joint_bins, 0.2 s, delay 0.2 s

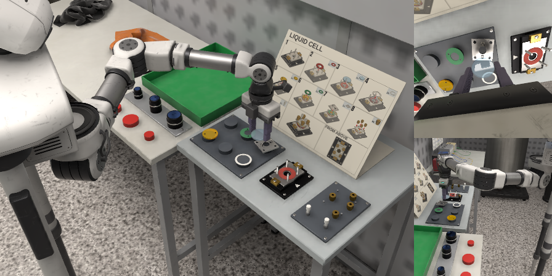R joints -57 98 91 97 83 88 125, 763 78 87, 0 0 -100, 26 -97 0, 49. Torso joints 592. Base. Camera 188 -878 1006, 30 70 -64, 91 -42 -4

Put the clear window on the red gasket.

146 128 129 124 128 128 114 110 128 128 128 128
